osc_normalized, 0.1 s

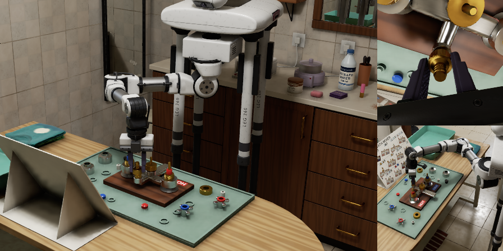R 730 -70 105, 1 2 -100, -32 95 2, 30. Base. Camera 2271 662 935, -88 -31 -36, -35 94 3

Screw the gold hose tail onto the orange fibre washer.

[0.005, 0.004, -0.006, 0.000, 0.000, 0.000, 0.65, 0.000, 0.000, 0.000]
